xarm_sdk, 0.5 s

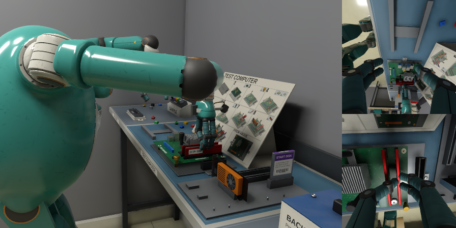R 464 -171 911, 0 -8 -100, 0 -100 8, 0, tips 0 -9 144, 12 7 146, -12 7 146. L 407 166 1014, 0 -38 -93, 100 0 0, 68, tips 0 43 145, 12 -42 147, -12 -42 147. Base. Camera 45 -966 1223, 35 91 -23, 94 -35 2
right.set_servo_cartesian([463.9, -170.9, 911.2, 175.5, 0.1, 0.1])
right.set_gripper_position(0)
right.move_thumb(0.0, -9.0, 144.0)
right.move_index(11.5, 7.3, 145.9)
right.move_middle(-11.5, 7.3, 145.7)
left.set_servo_cartesian([407.5, 166.4, 1014.0, 179.8, 22.3, 89.8])
left.set_gripper_position(457)
left.move_thumb(0.0, 43.2, 145.3)
left.move_index(11.5, -41.6, 146.6)
left.move_middle(-11.5, -41.8, 146.5)
base.move(0.0, 0.0, 0.0)

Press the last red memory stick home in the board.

right.set_servo_cartesian([463.9, -171.0, 913.1, 175.5, 0.2, 0.1])
right.set_gripper_position(40)
right.move_thumb(0.0, -12.8, 143.8)
right.move_index(11.5, 11.3, 145.4)
right.move_middle(-11.5, 11.2, 145.3)
left.set_servo_cartesian([407.1, 166.2, 1012.6, 180.0, 22.3, 89.8])
left.set_gripper_position(460)
left.move_thumb(0.0, 43.4, 145.3)
left.move_middle(-11.5, -42.6, 146.5)
base.move(0.0, -0.1, 0.0)
